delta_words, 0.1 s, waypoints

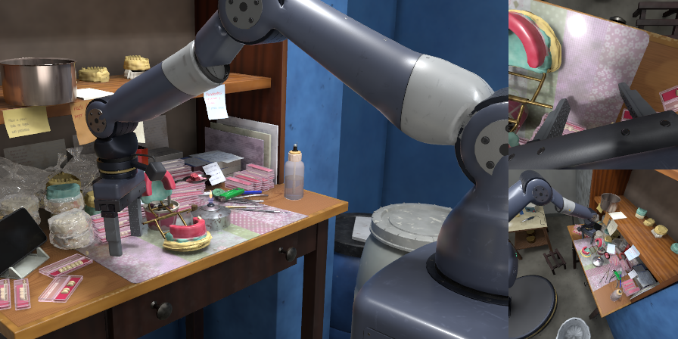R -223 411 970, 6 100 1, -22 2 -98, 77. Camera 444, 0 28 96, 100 -1 0

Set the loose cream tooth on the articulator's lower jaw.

R left 6 down 3 away 3 cw 6 tipleft 3 close 6
